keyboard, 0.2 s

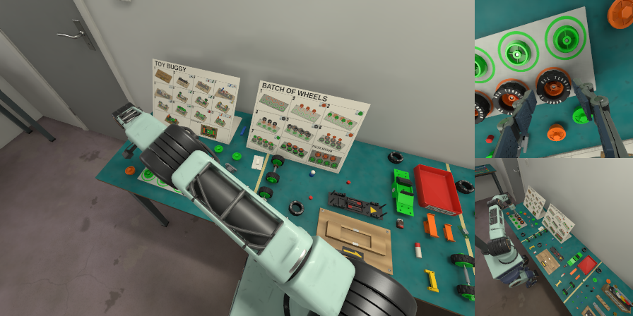R -317 714 489, 4 99 13, -94 0 34, 63. Base. Camera 767, 0 82 57, 100 0 0

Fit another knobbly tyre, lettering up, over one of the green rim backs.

> d14 r25 s1 x1
